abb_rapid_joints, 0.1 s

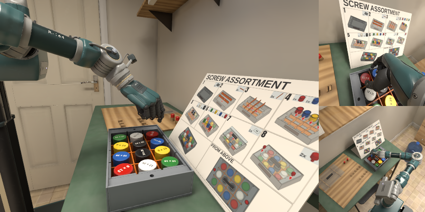R joints 53 98 -68 119 49 -49 98, 469 -432 999, 28 25 -93, 65 -76 -1, 27, tips 15 18 124, 15 76 125, 6 43 74, -10 42 64, -21 39 59. Torso joints 741. Base. Camera 284 -881 1162, 42 88 -25, 91 -42 3
MoveAbsJ [52.8,97.8,-68.2,118.5,48.5,-49.1,98.0], vmax, fine, tool0;
g_MoveTo 26.9;
Set_thumb [15.0,17.6,124.2];
Set_index [15.3,75.8,125.3];
Set_middle [6.4,43.2,74.3];
Set_ring [-9.8,41.9,64.4];
Set_little [-21.3,38.7,58.7];
Set_torso [741.1];
Set_base [0.0,0.0,0.0];

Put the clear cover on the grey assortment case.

MoveAbsJ [52.8,96.4,-67.3,118.2,50.1,-48.8,94.1], vmax, fine, tool0;
g_MoveTo 40.3;
Set_thumb [15.0,6.6,124.2];
Set_index [15.3,87.8,125.3];
Set_middle [6.4,43.3,73.9];
Set_ring [-9.8,41.0,65.1];
Set_little [-21.2,38.7,59.0];
